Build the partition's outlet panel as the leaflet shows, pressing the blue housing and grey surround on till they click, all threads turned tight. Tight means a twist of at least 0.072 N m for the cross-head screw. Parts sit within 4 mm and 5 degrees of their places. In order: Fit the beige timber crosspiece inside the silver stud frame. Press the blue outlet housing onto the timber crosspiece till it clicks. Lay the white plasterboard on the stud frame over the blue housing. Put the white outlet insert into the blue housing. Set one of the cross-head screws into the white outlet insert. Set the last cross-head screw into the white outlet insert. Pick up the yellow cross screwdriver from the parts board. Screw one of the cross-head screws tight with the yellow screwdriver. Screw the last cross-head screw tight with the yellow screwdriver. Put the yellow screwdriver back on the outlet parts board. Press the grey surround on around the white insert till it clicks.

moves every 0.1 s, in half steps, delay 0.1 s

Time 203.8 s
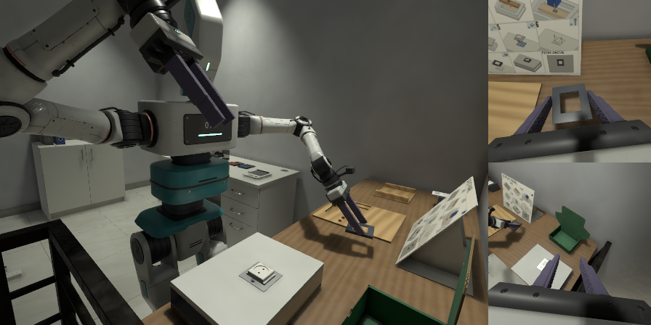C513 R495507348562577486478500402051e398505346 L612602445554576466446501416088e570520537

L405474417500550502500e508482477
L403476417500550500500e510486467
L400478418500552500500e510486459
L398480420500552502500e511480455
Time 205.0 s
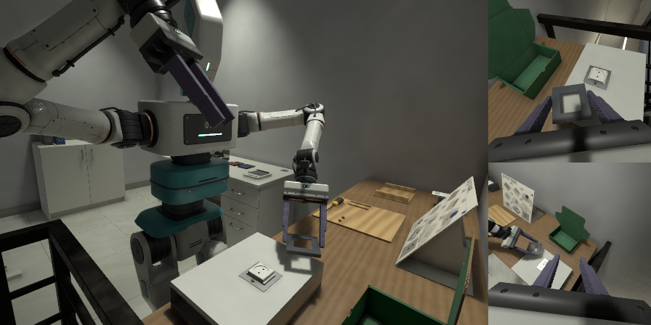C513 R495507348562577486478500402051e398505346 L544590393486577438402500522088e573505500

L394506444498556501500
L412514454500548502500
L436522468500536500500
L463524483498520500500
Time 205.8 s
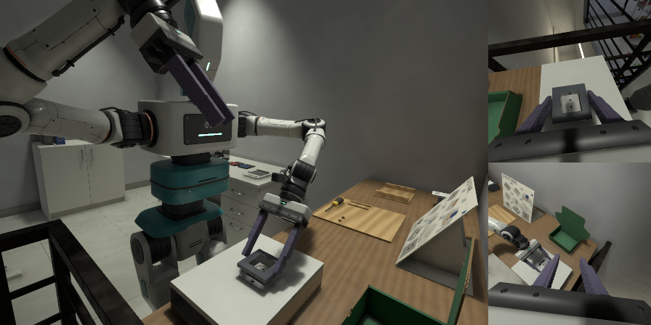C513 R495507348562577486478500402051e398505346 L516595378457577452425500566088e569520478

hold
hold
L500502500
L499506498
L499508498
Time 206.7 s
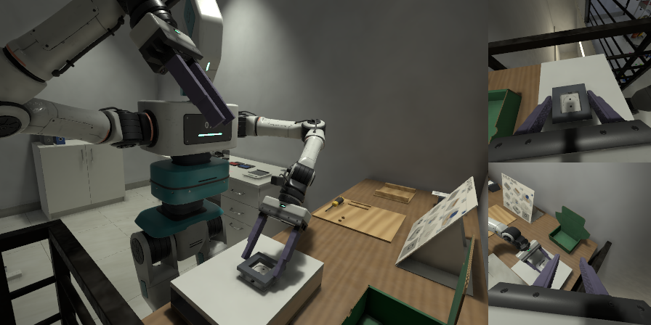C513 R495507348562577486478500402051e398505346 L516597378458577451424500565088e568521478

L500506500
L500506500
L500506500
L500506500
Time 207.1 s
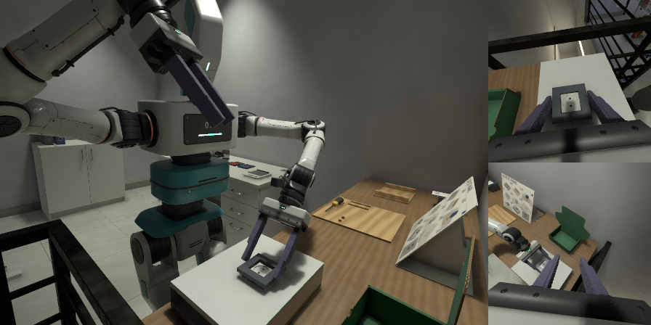C513 R495507348562577486478500402051e398505346 L516599378458577451424500565088e568521478

L500508500
L500508500
L500508500
L500510500
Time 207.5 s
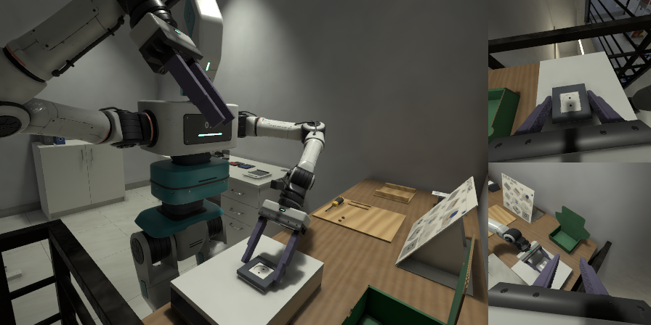C513 R495507348562577486478500402051e398505346 L516600378458577451424500565088e568522477

L500510500
L500512500
L500514500
L500520502
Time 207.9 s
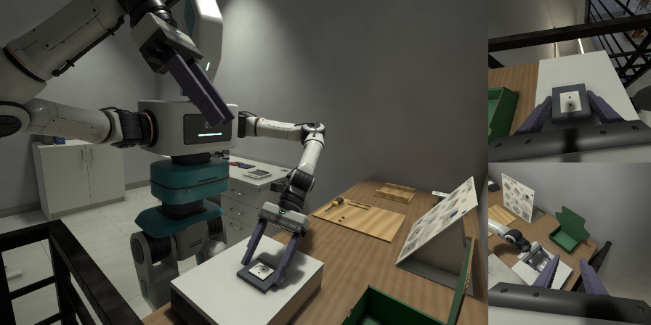C513 R495506349562577486478500402051e398505346 L516602378458576451424500565088e568524477

L500528502
L500534502
L502540500
hold
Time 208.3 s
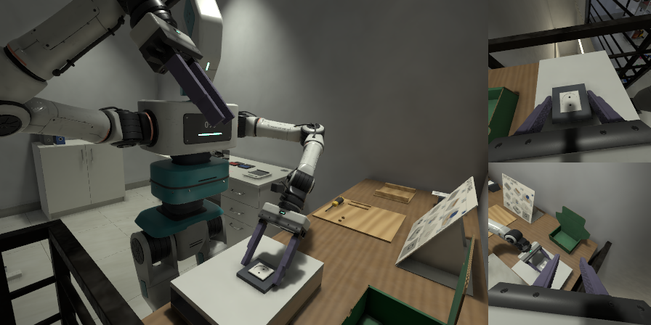C513 R495506349562577486478500402051e398505346 L516602378457575450424500565088e568525477

hold
L500530502
L500518502
L500508500
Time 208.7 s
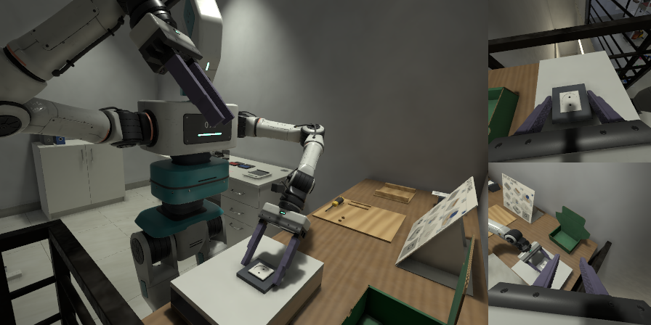C513 R495507349562577486478500402051e398505346 L516602378457575450424500565088e568525478

L500498500
L500494500
L500490500
hold
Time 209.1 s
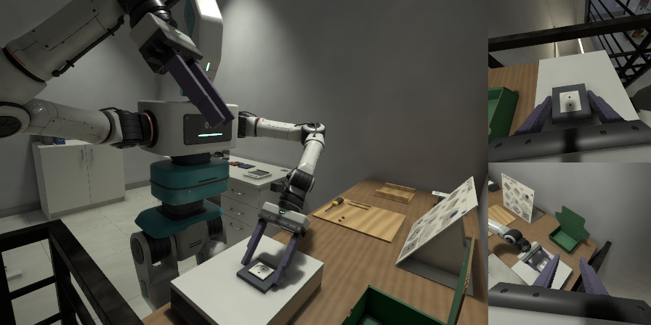C513 R495507348562577486478500402051e398505346 L516602378458577452424500565088e568524477

L500494500
hold
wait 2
L500504500
L500510500500500500515
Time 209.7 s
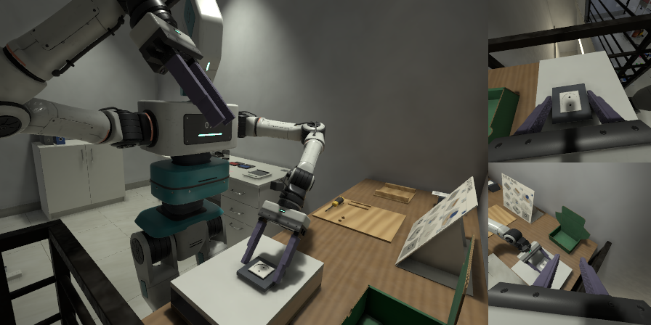C513 R495507348562577486478500402051e398505346 L516601378458577452424500565088e568523477

hold
hold
hold
hold
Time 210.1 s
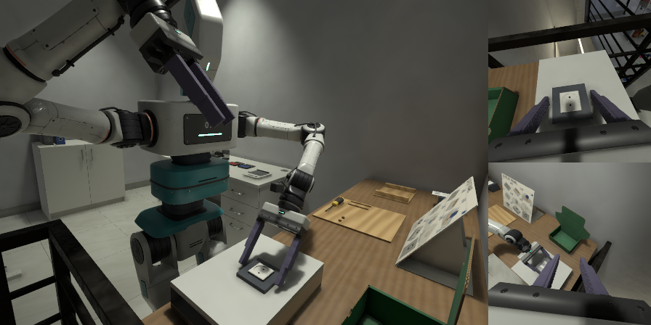C513 R495507348562577486478500402051e398505346 L516602378458577451424500565103e568524477

hold
hold
L500478500
L499450504e506466508
L497426520e510448525
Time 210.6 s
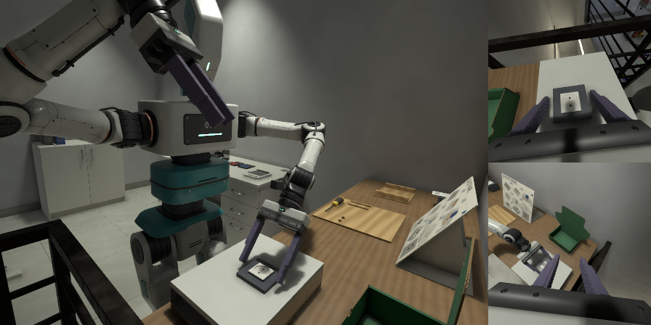C513 R495507348562577486478500402051e398505346 L516598378458577451424500565103e568523477

L493414539e513438540
L490414559e515440557
L487422569e513448565
L489434563e508456560
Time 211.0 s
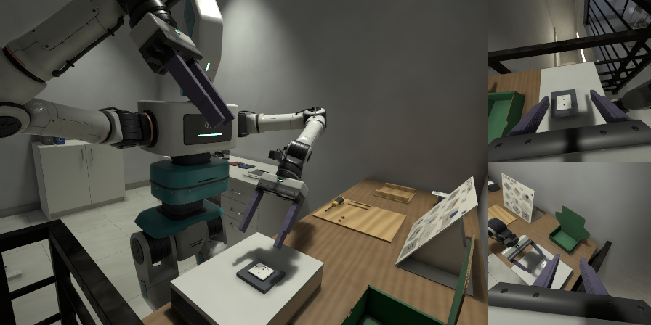C513 R495507348562577486478500402051e398505346 L515580388459577451424501565103e571510486

L490448549
L493466529
L497482514
L499494506
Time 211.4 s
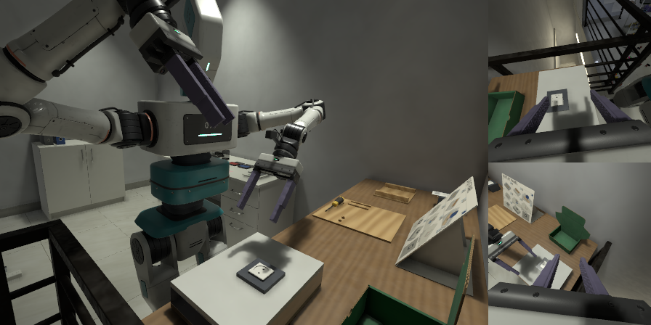C513 R495507348562577486478500402051e398505346 L513570397458577451424500565103e572502496

hold
L500500500
hold
hold
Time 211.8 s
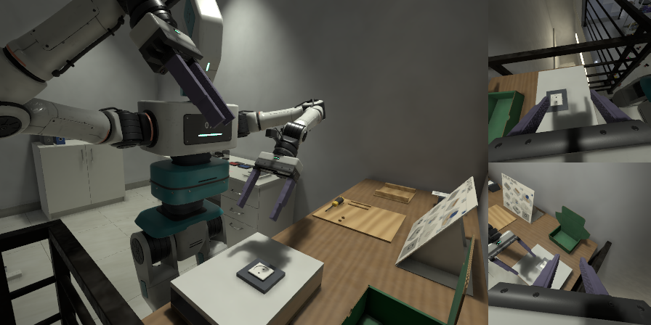C513 R495507348562577486478500402051e398505346 L513570398458577452424500565103e572502497

hold
hold
hold
hold
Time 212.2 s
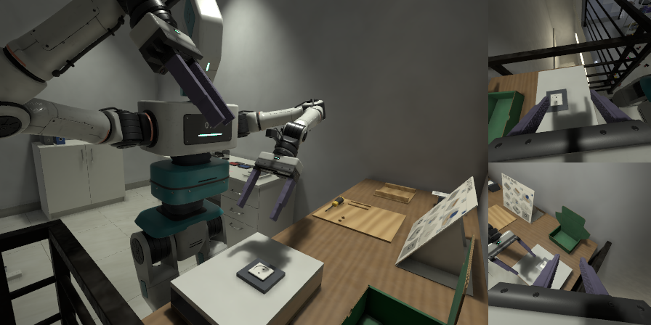C513 R495507348562577486478500402051e398505346 L513570398458577452424500565103e572502497

done
